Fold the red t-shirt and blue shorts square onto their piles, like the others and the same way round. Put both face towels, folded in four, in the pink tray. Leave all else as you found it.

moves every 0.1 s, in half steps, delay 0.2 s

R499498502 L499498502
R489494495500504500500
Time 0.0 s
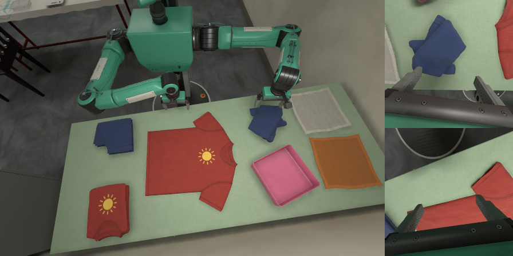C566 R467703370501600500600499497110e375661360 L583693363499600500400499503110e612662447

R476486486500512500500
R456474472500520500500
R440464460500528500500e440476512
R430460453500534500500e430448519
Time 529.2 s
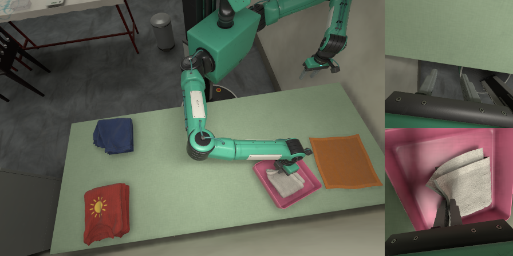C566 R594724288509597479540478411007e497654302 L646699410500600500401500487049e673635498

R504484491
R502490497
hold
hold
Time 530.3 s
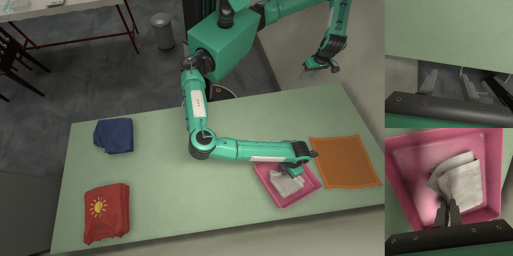C566 R596719285508598481540479411007e499652303 L646699410500600500401500487049e673635498

R512456479508500503500
R511452481508500503500
R510450485508500503500
R507450490508500503500
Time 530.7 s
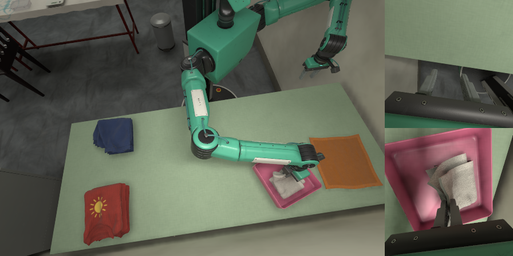C566 R598713282507599485540483410007e502651303 L646699410500600500401500487049e673635498

R505448493507500505500
R501448498505500503500e519476508
R499448504504500501500
R498444506504500501500
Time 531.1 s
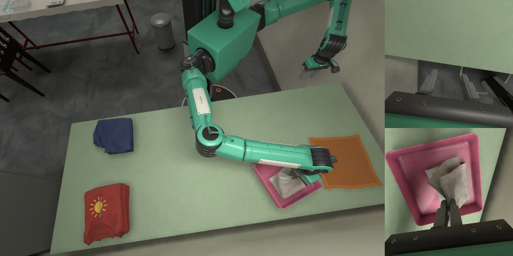C566 R600703279504599490540490409007e506647304 L646700410500600500401500487049e673635498

R497444508505500503500
R499446509505500503500
R499446509
R498448510504500501500
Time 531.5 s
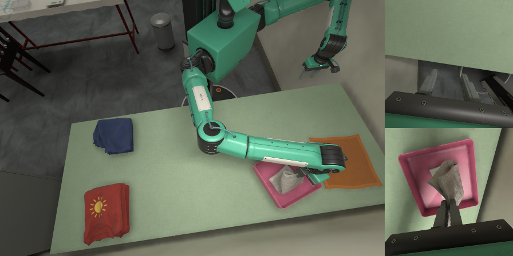C566 R600692280503600494541493409007e507642306 L646699410500600500401500487049e673635498

R497446515506500502500
R495446518
R494446523503500502500
R490450528
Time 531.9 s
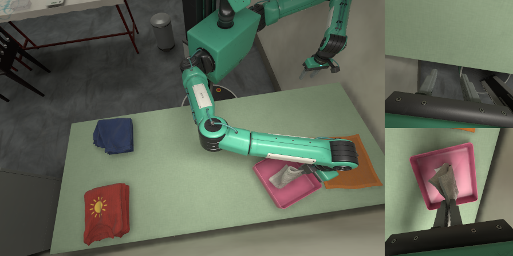C566 R600681282501600497541497409007e509638307 L646699410500600500401500487049e673635498

R487454532503500502500
R485462536
R485472539
R483480542e484486501
